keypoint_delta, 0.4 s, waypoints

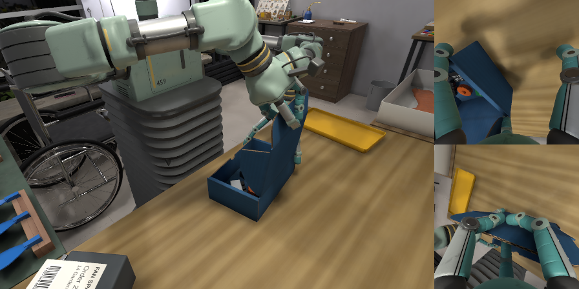R 147 262 473, 55 83 14, -71 55 -45, 5, tips 0 -11 145, 6 4 143, -11 5 145. L 158 442 634, -11 98 -15, 57 19 80, 142, tips 0 88 143, 80 -46 141, -79 -46 141. Base. Camera 485, -3 56 83, 100 5 0

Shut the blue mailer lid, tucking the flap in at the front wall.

R475540505560434477578434474t500504498i498499499m509497497 L500503499501499503500503502t500500500i485504506m514504506 B500500500
